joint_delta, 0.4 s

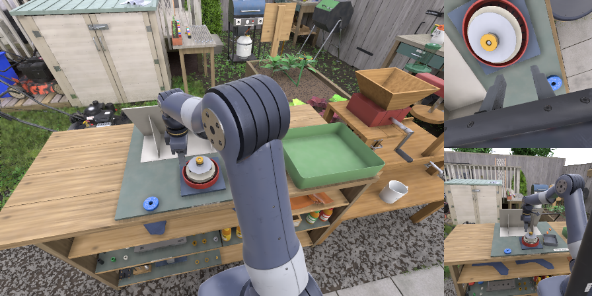R joints -20 34 75 0 71 117, 517 169 177, 0 1 -100, -99 12 0, 42. Torso joints 531. Base. Camera 21 136 690, 70 -15 -70, -22 -98 0

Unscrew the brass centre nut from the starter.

R567510479498513648500 B500500500
